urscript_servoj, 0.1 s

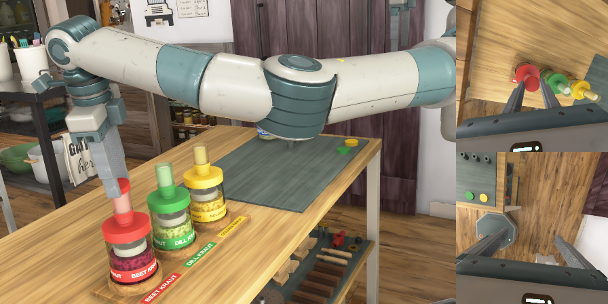R joints 117 86 -82 128 -65 116 -132, 348 -464 278, 0 0 -100, 0 -100 0, 128. L joints 101 71 -83 62 -84 103 -161, 571 677 217, 8 -17 -98, 42 -89 19, 41. Torso joints 630. Base. Camera -35 1207 532, 53 -78 -34, -84 -53 -10
servoj([2.0426, 1.4982, -1.4245, 2.2284, -1.1348, 2.0233, -2.3063]) # right
rq_move(0) # right
servoj([1.7588, 1.2460, -1.4548, 1.0901, -1.4680, 1.8031, -2.8136]) # left
rq_move(174) # left
set_torso([0.630])
set_base([0.000, 0.000, 0.0000])

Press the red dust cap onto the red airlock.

servoj([2.0433, 1.4972, -1.4240, 2.2261, -1.1340, 2.0247, -2.3068]) # right
servoj([1.7822, 1.2370, -1.4940, 1.1328, -1.5080, 1.8047, -2.7770]) # left
rq_move(194) # left
set_torso([0.629])
set_base([0.000, 0.000, -0.0006])
